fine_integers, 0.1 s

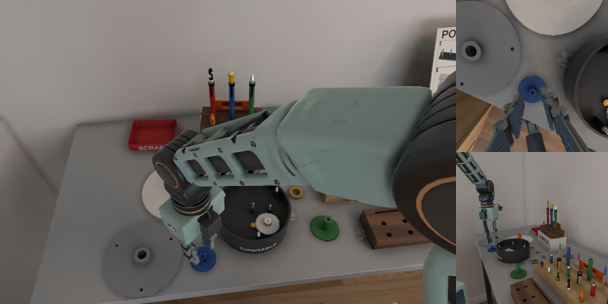R 431 55 60, 0 0 -100, 2 -100 0, 30. Base. Camera 183 225 695, 45 -47 -76, -73 -68 -2
43088,5524,6041,-31381,-253,-20,3023,0,0,0

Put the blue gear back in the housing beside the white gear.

43089,5524,5241,-31376,-270,-30,3023,-1,-2,0
